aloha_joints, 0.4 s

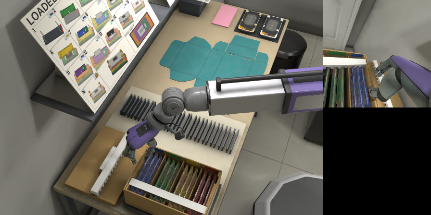R joints -43 85 186 18 -50 -28, 574 565 155, 0 3 -100, 44 90 3, 36, tips 15 22 122, 24 73 123, 7 73 123, -9 31 78, -18 32 70. Torso joints 673. Base. Camera 90 1018 1205, 42 -48 -77, -76 -65 0
[-0.745, 1.482, 0.186, 0.319, -0.867, -0.494, 0.39, 0.015, 0.022, 0.122, 0.024, 0.073, 0.123, 0.007, 0.073, 0.123, -0.009, 0.031, 0.078, -0.018, 0.032, 0.070, 0.673, 0.000, 0.000, 0.000]

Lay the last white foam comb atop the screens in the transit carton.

[-0.726, 1.477, 0.207, 0.076, -0.814, -0.107, 0.39, 0.015, 0.022, 0.122, 0.024, 0.073, 0.123, 0.007, 0.073, 0.123, -0.009, 0.031, 0.077, -0.018, 0.033, 0.071, 0.672, 0.000, 0.000, 0.000]
